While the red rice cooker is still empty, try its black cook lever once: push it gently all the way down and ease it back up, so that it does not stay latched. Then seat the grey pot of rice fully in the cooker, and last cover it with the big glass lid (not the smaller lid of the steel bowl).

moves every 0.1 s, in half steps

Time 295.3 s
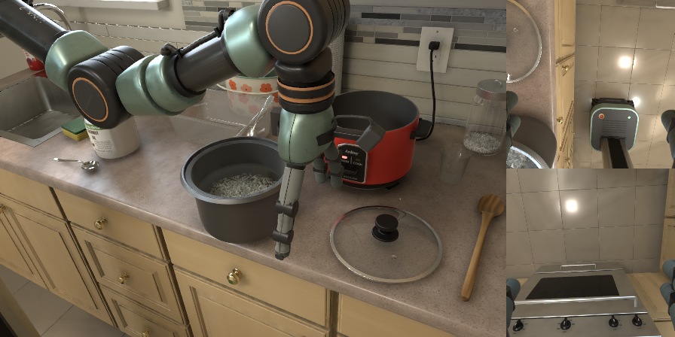C534 R452584241500600500549500587126t500425646i512574647m488574647e386552278 L510584345500600500451500413126t500575645i512426647m488426647e444552382

R496498502 L496498502
R496492502 L496492502
R499478501e504474498 L497478500e504474498
R499460501e504458498 L497460500e504458498
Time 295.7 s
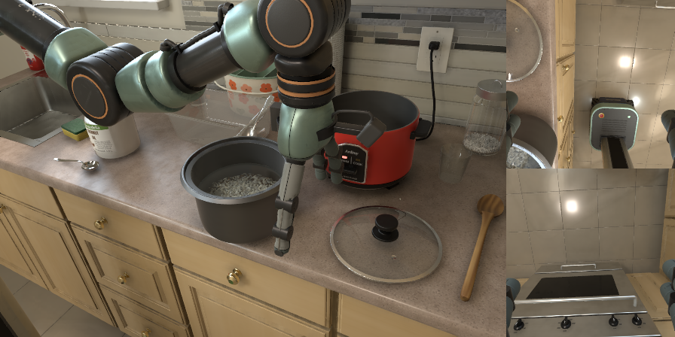C534 R452581241500600500549500587126t500425646i512574647m488574647e386551278 L510581345500600500451500413126t500575645i512426647m488426647e444551382

R497452503e504450498 L496452502e504450498
R495456503e501454499 L495456503e503452500
R496466502e500458500 L497466503e501458499
Re501474499 Le501474499
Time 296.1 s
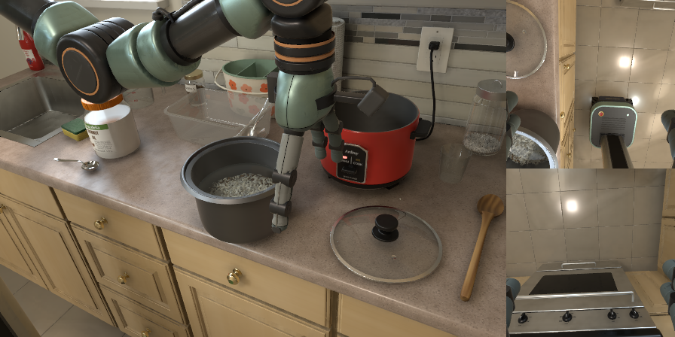C534 R452573241500600500549500587126t500425646i512574647m488574647e386542278 L510573345500600500451500413126t500575645i512426647m488426647e444542382

hold
hold
hold
hold
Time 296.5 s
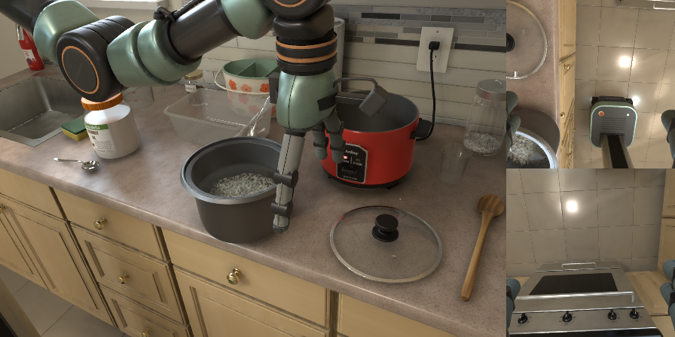C534 R452573241500600500549500587126t500425646i512574647m488574647e386542278 L510574345500600500451500413126t500575645i512426647m488426647e444542382

L499498510500506500500t500498500i500502500m500502500
L504500520503512500500t500492503i500506502m500506502
L511504533504522501500t500497500i500503500m500503500
L517506544506530502500t500496500i500504500m500504500
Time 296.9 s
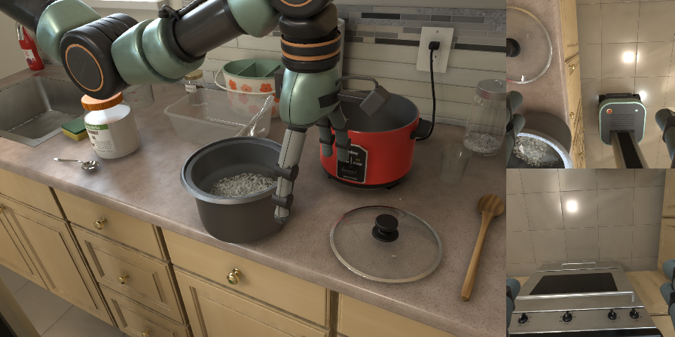C534 R452573241500600500549500587126t500425646i512574647m488574647e386542278 L512575350499600502441502419123t500570647i512430647m488430647e445542383

L522508554507536501500i500503499m500503499
L522508554507536501500t500498499i500503499m500503499
L522508557509538502500t500497499i500504499m500504499
L522506554509538502500t500493500i500504500m500504500
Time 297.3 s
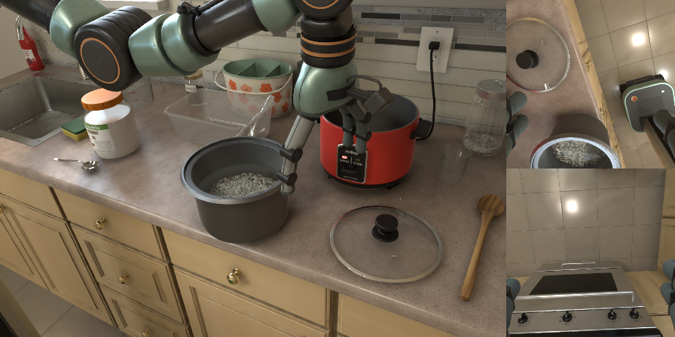C534 R452573241500600500549500587126t500425646i512574647m488574647e386542278 L518577361499600508422505438115t500567646i512435646m488435646e448541388

L520506553507538501500t500497500i500505500m500505500
L520508555507538501500t500494500i500505500m500505500
L520510555509538502500t500493500i500505500m500505500
L522510557510538501500t500494500i500505500m500505500
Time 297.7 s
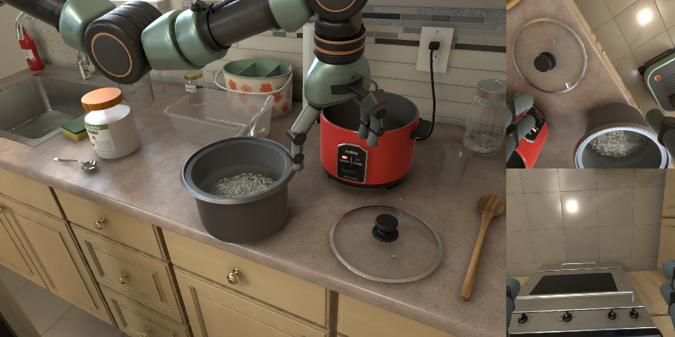C534 R452573241500600500549500587126t500425646i512574647m488574647e386542278 L523579372501599514408506462101t500559646i512441646m488441646e450540393

L520508555508538499500t500493500i500505500m500505500
L520508555509538502500t500493500i500505500m500505500
L520506553509538502500i500505500m500505500
L519506554507538501500t500494500i500506500m500506500
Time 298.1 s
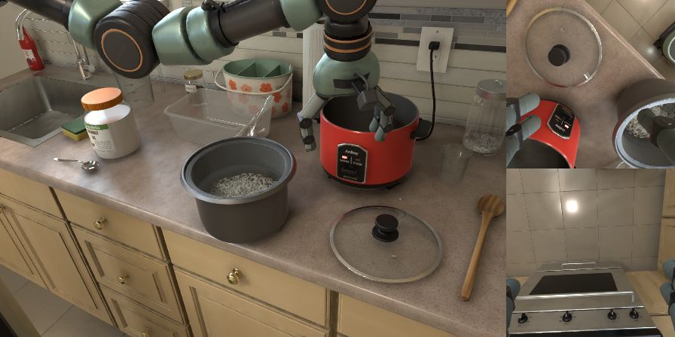C534 R452573241500600500549500587126t500425646i512574647m488574647e386542278 L528581384504598519401507490089t500552646i512446646m488446646e452540398

L519508554507538501500t500495499i500505500m500505500
L520508555509538502500t500494499i500506500m500506500
L520508555509538502500t500495500i500506500m500506500
L519508554507538501500t500498500i500506500m500506500
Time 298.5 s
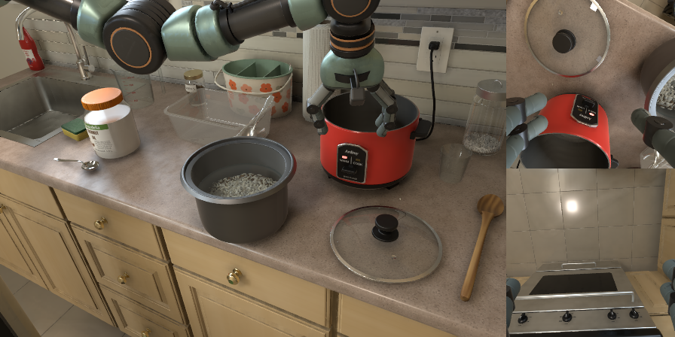C534 R452573241500600500549500587126t500425646i512574647m488574647e386542278 L534583395509597523402505518076t500546645i512453646m488453646e453540404

L519508554507538501500t500495500i500505500m500505500
L519508554510538501500t500497500i500505500m500505500
L519506551510536501500t500499500i500505500m500505500
L517506547507534501500t500498500i500502500m500502500
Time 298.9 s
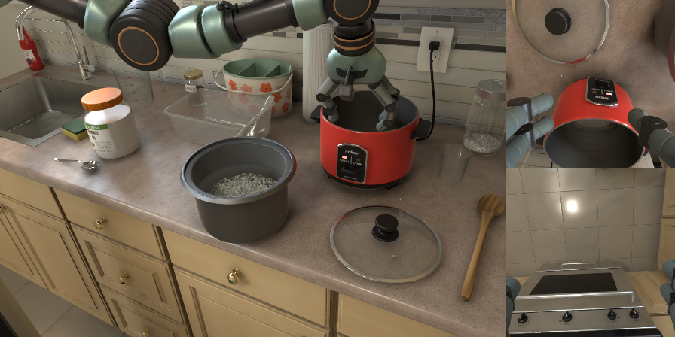C534 R452573241500600500549500587126t500425646i512574647m488574647e386542278 L539585406514596526410502543067t500543645i512459646m488459646e453541409

L511504536504526501500t500487499i500509500m500509500
L506502527503518500500t500497500i500502500m500502500
L501500511t500491499i500509499m500509499
Lt500504500i500498500m500498500
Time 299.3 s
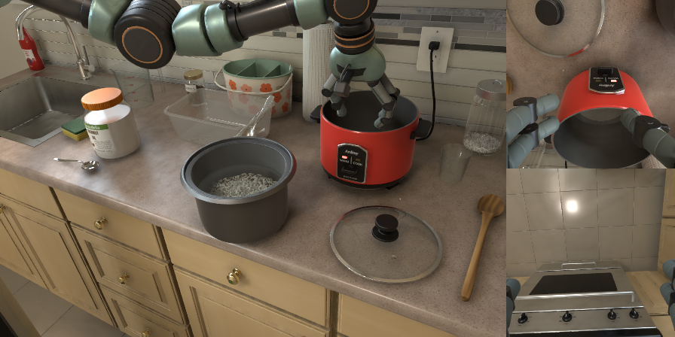C534 R452573242500600500549500587126t500425646i512574647m488574647e386542278 L541586411517595526415501553053t500535645i512465646m488465646e453542413

L496496499500500500500
L496496499t500505501
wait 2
R496498502
L494496500
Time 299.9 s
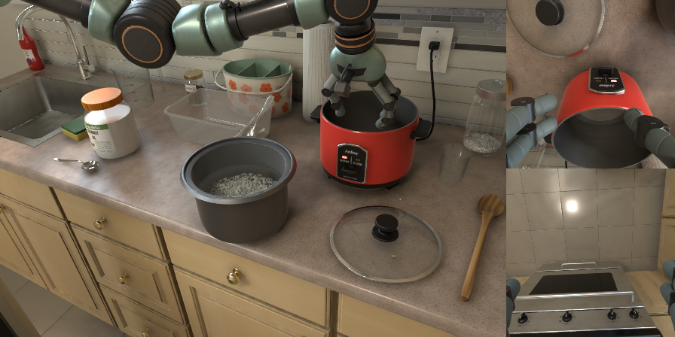C534 R452573242500600500549500587126t500425646i512574647m488574647e386542278 L541586411517595526415500553062t500540646i512461646m488461646e453541413

L492494501
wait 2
L496496499
hold
L497502500
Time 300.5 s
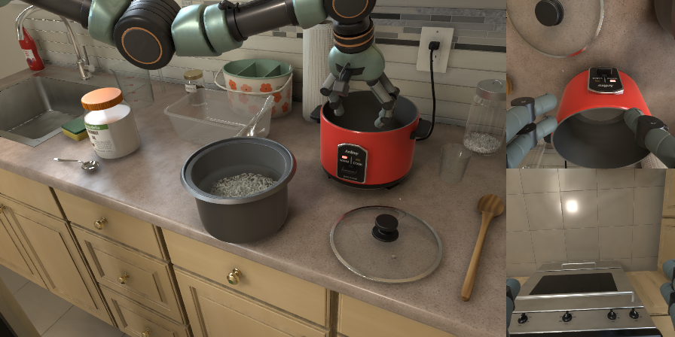C534 R452573242500600500549500587126t500425646i512574647m488574647e386542278 L540586411517595526415500553062t500540646i512461646m488461646e453542413

L500514503
L505530507
L509548508500498500500
L515562510
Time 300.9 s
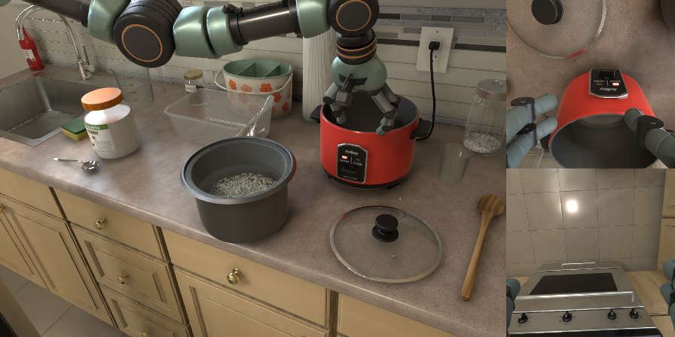C534 R452573242500600500549500587126t500425646i512574647m488574647e386542278 L542592412516595526415500553062t500540646i512461646m488461646e454540412

L513556509501498499500
L506538508501498499500
L499522504e530416476
L493508502e526418480
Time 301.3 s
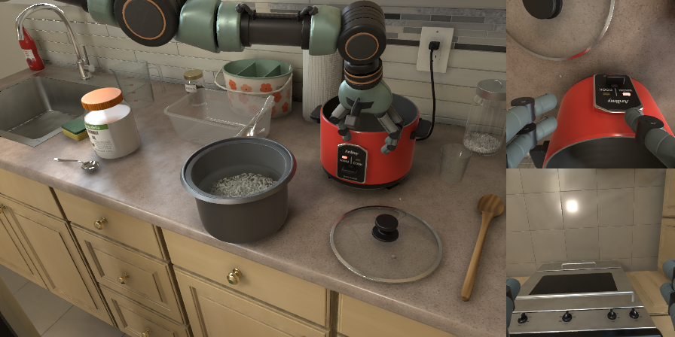C534 R452573242500600500549500587126t500425646i512574647m488574647e386542278 L546603414516595527414500551062t500540646i512461646m488461646e458528408

L489498498e515454489
hold
hold
hold
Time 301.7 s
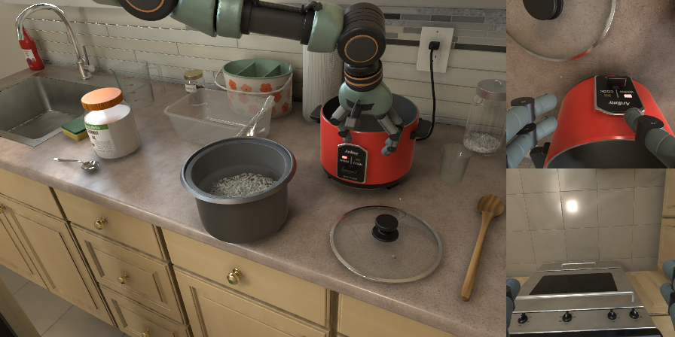C534 R452573242500600500549500587126t500425646i512574647m488574647e386542278 L545603413516595527414500552062t500540646i512461646m488461646e460522407

hold
hold
hold
hold
L496502504498500496500e488552511
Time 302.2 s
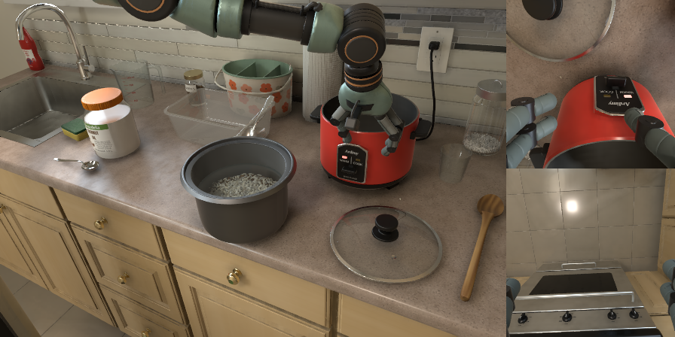C534 R452573241500600500549500587126t500425646i512574647m488574647e386542278 L545603413516595526414500551062t500540646i512461646m488461646e460522407

L495506506498500493500
L488512505495504490500
L488518505490508481500
L492526506488510474500
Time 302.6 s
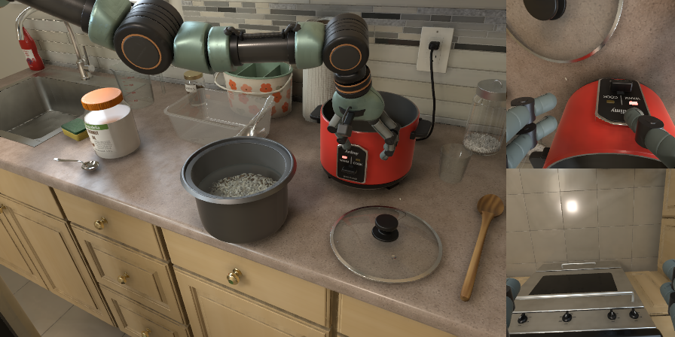C534 R452573242500600500549500587126t500425646i512574647m488574647e386542278 L545607414526594521417511554062t500540646i512461646m488461646e452544414

L495532506487508472500
L498532506487508475500
L498532506490506484500
L499528504495504490500
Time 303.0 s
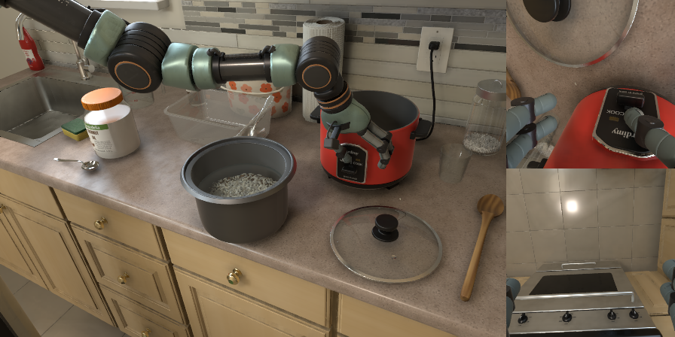C534 R452573242500600500549500587126t500425646i512574647m488574647e386542278 L545614415541590512422527557062t500540646i512461646m488461646e443556424

L499524501
L497522500
L497516500
L497514500
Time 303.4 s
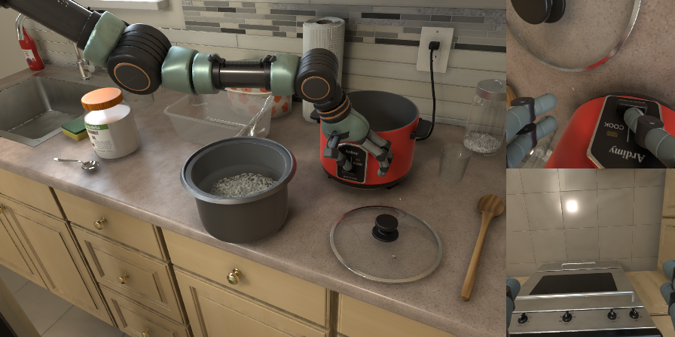C534 R452573241500600500549500587126t500425646i512574647m488574647e386541278 L545619416542590512423528557062t500540646i512461646m488461646e442557423

L497514500
L497516500
L497518500
L497516500t500501500
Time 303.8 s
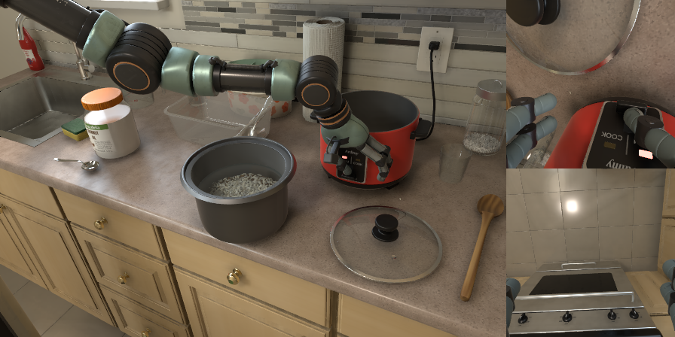C534 R452573241500600500549500587126t500425646i512574647m488574647e386541278 L545622416542590512423528557061t500540645i512461646m488461646e443556422

L496512499
L496514499
L497514500499500499500
hold
hold
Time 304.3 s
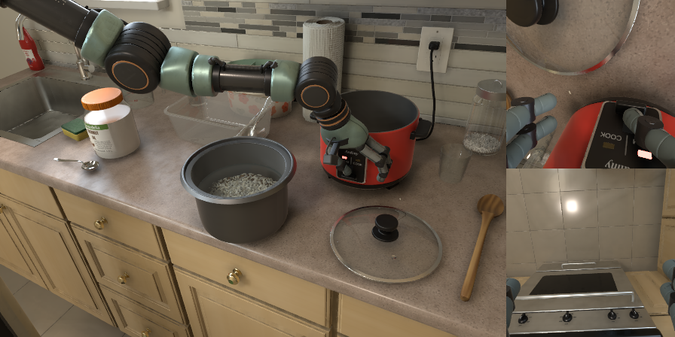C534 R452573241500600500549500587126t500425646i512574647m488574647e386541278 L545622416542590513423528557060t500539645i512461646m488461646e443556421

L497510500t500503501
L497506500
L497502500
L497496500t500503501
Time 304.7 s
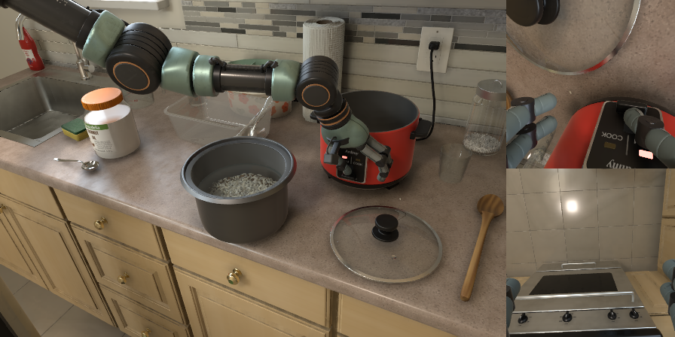C534 R452573241500600500549500587126t500425646i512574647m488574647e386541278 L545622416542590512423528557062t500540645i512461646m488461646e443556422

L496488499t500503501
L494482500
L494480500
L493476499500502500500t500502500
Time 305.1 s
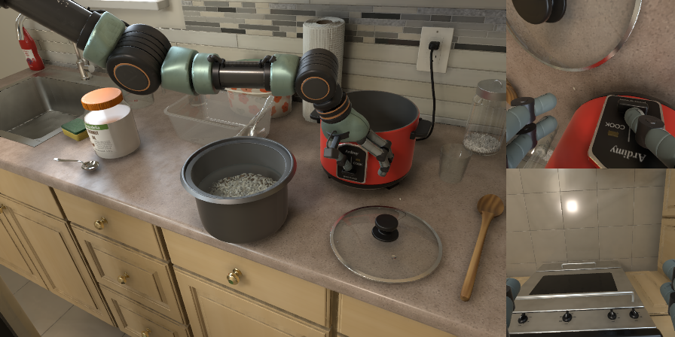C534 R452573241500600500549500587126t500425646i512574647m488574647e386542278 L545618415542590512423528557062t500541646i512461646m488461646e442557423

L490466496503506503500
L484456494506512502500t500501499i500501500m500501500
L477450490509520502500t500494499i500504500m500504500
L467448486513526503500t500497500i500501500m500501500
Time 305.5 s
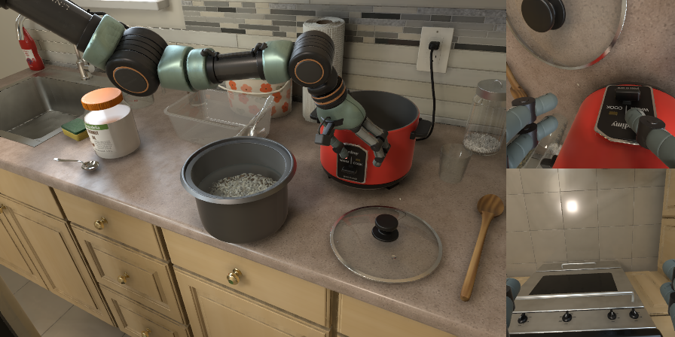C534 R452573242500600500549500587126t500425646i512574647m488574647e386542278 L542609414542590512429524567060t500539645i512463646m488463646e440559426

L457452486514528505500t500495500i500504500m500504500
L449460485516532506500t500499500i500500501m500500501
L445470486517534507500i500500501m500500501
L442476487517534507500i500499500m500499500
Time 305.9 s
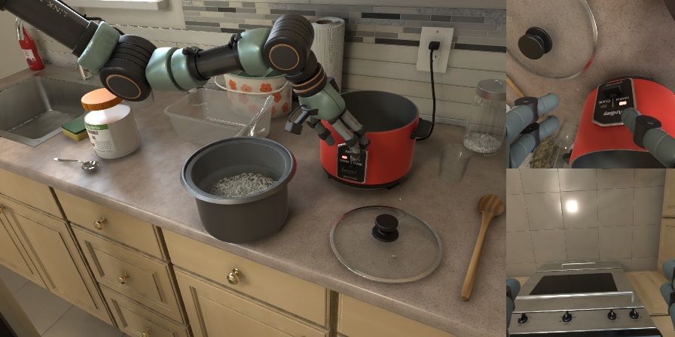C534 R452573242500600500549500587126t500425646i512574647m488574647e386542278 L532602411541590513446512584057t500537645i512463647m488463647e435563430

L440478487517532507500i500501499m500501499
L440478487516532506500t500499500
L440478487516532506500i500501500m500501500
L438482488517534507500
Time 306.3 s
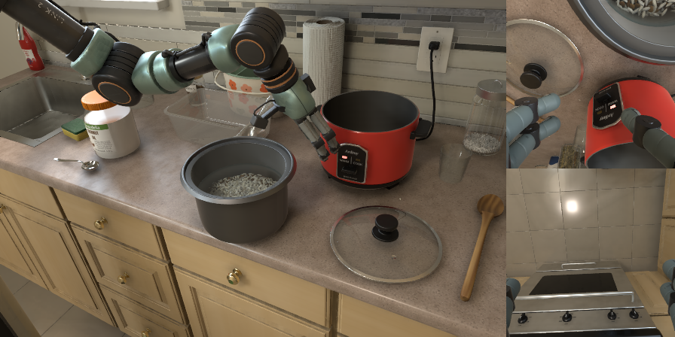C534 R452573242500600500549500587126t500425646i512574647m488574647e386541278 L520598408540590515467499594055t500537645i512464646m488464646e428567435

L436486488517534507500t500496500i500503500m500503500
L434490490516532509500t500499500i500501500m500501500
L431492490516532509500t500496500i500503500m500503500
L431496490517534507500t500501500i500501500m500501500
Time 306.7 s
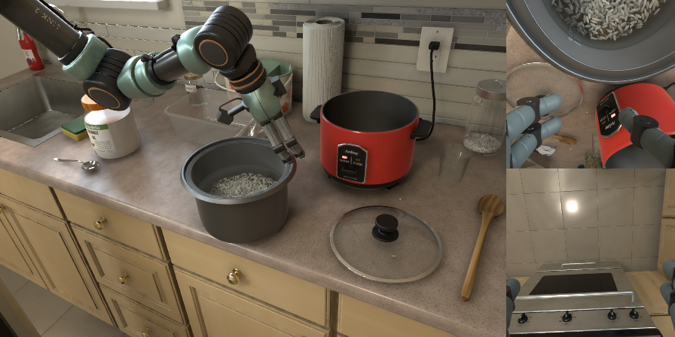C534 R452573242500600500549500587126t500425646i512574647m488574647e386541278 L506596406539591516492486599051t500534645i512466647m488466647e422571438

L430498492516532506500
L430498492516532506500t500501500
L430496492517534507500
L431498490517532507500
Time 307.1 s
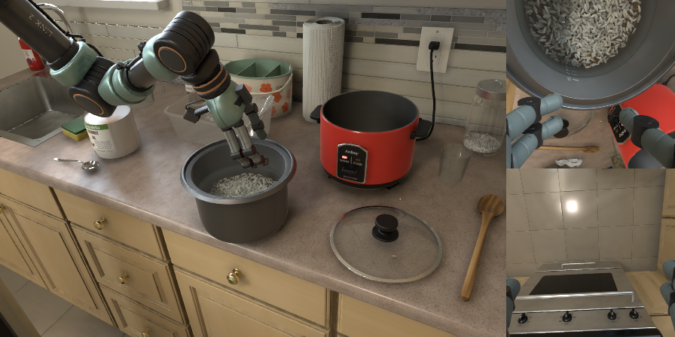C534 R452573242500600500549500587126t500425646i512574647m488574647e386541278 L492596405540590518516474595051t500535645i512467647m488467647e413575440

L430498492517532507500t500499500
L430498492517532507500t500499500
L433498491516532506500t500496500i500503500m500503500
L433502491516534506500t500498500i500502500m500502500
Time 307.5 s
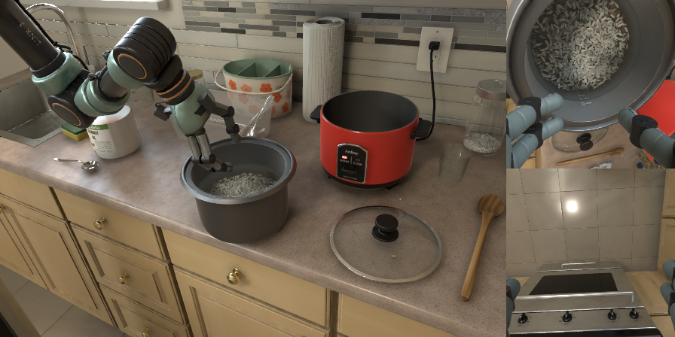C534 R452573241500600500549500587126t500425646i512574647m488574647e386541278 L478596403540590519540464585048t500533645i512468647m488468647e402579438

L434506493517534507500t500494499i500505499m500505499
L439508491517532507500t500499500i500501500m500501500
L441512491516532506500
L443514489516532506500
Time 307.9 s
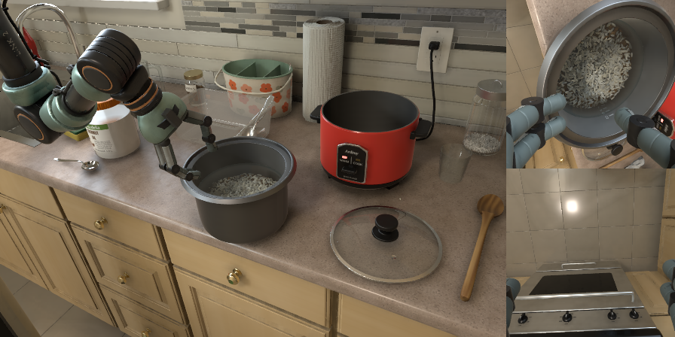C534 R452573241500600500549500587126t500425646i512574647m488574647e386541278 L465599401541589520560457567044t500531645i512469646m488469646e386583431

L446518492517532507500
L453522493516532506500t500501500
L461526495514528505500
L470526498513524503500
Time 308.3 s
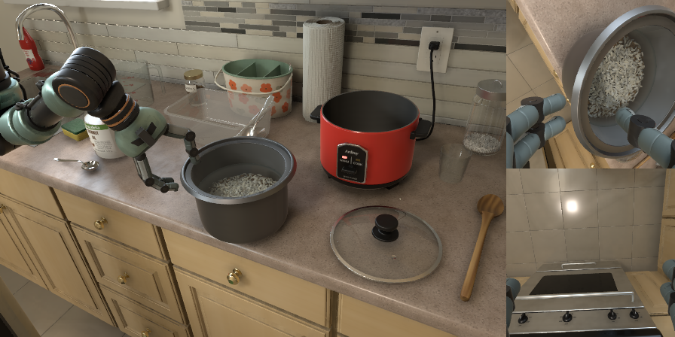C534 R452573241500600500549500587126t500425646i512574647m488574647e386541278 L456604400541588522574454548045t500532645i512469647m488469647e368583422

L480522498510518504500
L489518501506510502500
L496510502501504501500
hold
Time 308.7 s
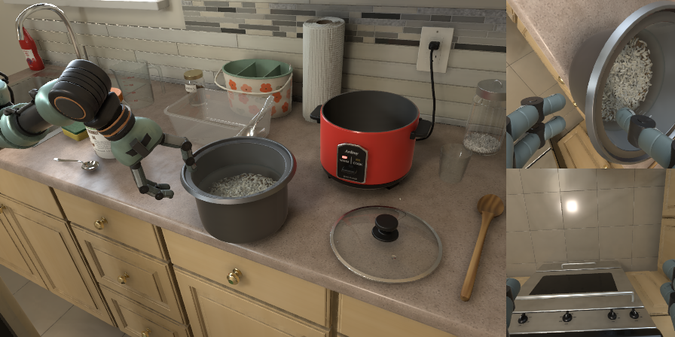C534 R452573241500600500549500587126t500425646i512574647m488574647e386541278 L454607399541588522578453541046t500532645i512469647m488469647e362582419

hold
hold
hold
L497498500
L499502501
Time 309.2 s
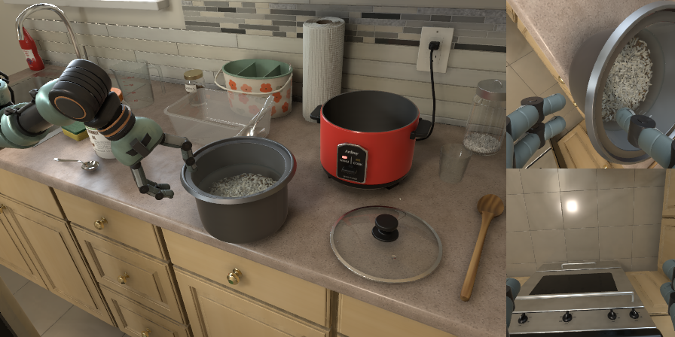C534 R452573241500600500549500587126t500425646i512574647m488574647e386541278 L454607399541588522578453541046t500532645i512469647m488469647e362582420

L503510503
L510522506t500498500i500502500m500502500
L515536510t500491498i500507499m500507499
L516542512t500495500i500505500m500505500
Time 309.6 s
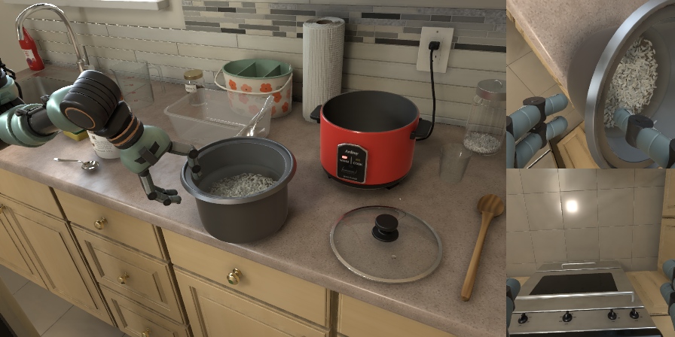C534 R452573241500600500549500587126t500425646i512574647m488574647e386541278 L457613401541588522578453541038t500528645i512473646m488473646e365582424

L516542509t500497500
L512538508t500489497i500509498m500509498
L507534507t500498500i500502500m500502500
L503524503t500487496i500511497m500511497
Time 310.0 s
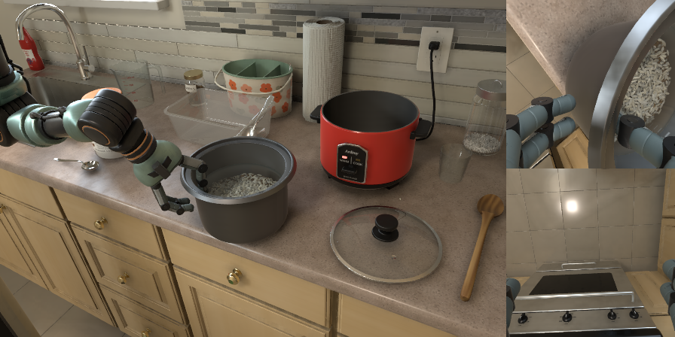C534 R452573241500600500549500587126t500425646i512574647m488574647e386541278 L460621402541588522578453541026t500521644i512478646m488478646e367582429

L501514501t500504502i500498501m500498501
L500508503
hold
hold
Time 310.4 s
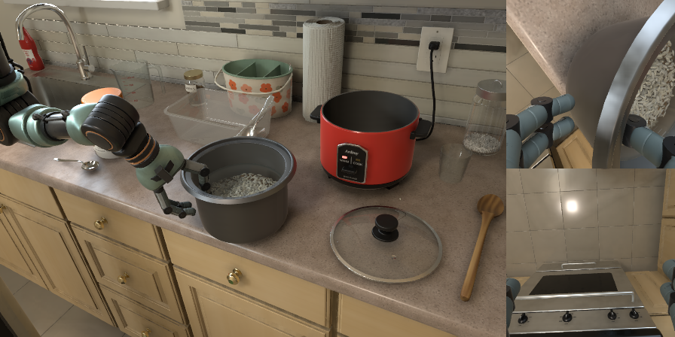C534 R452573241500600500549500587126t500425646i512574647m488574647e386541278 L460623402541588522578453541030t500524645i512477646m488477646e368582430

hold
Lt500496500i500504500m500504500
hold
Lt500495500i500504500m500504500
Lt500496500i500504500m500504500
Lt500496500i500504500m500504500
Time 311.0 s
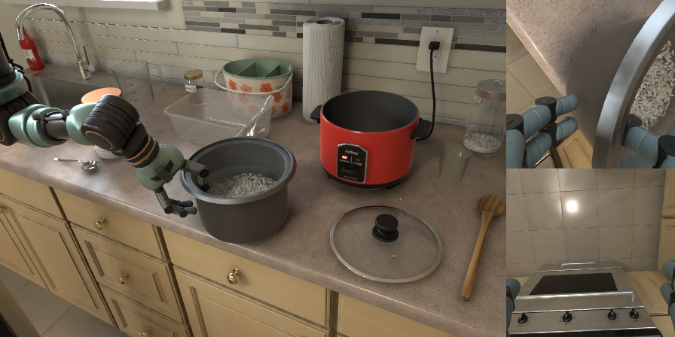C534 R452573241500600500549500587126t500425646i512574647m488574647e386541278 L460623402541588522578453541021t500519645i512481646m488481646e368582430

Lt500496500i500504500m500504500
Lt500496500i500504500m500504500
Lt500496500i500504500m500504500
Lt500496500i500504500m500504500
Lt500496500i500504500m500504500
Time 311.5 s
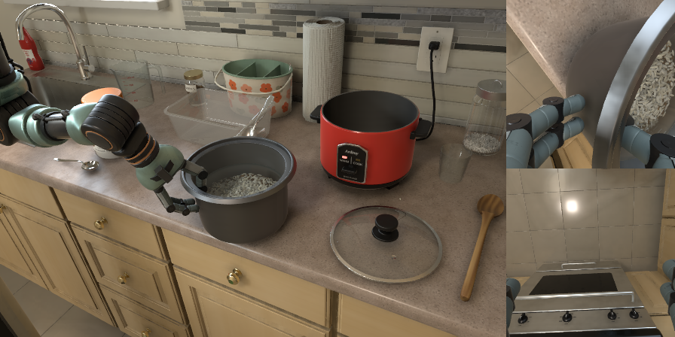C534 R452573241500600500549500587126t500425646i512574647m488574647e386541278 L460623402541588522578453541008t500513645i512487646m488487646e368582430

Lt500496500i500504500m500504500
Lt500496500i500504500m500504500
Lt500501500i500504500m500504500
Lt500501500i500505500m500504500
Lt500499500i500501500m500501500
Lt500486494i500508496m500508496
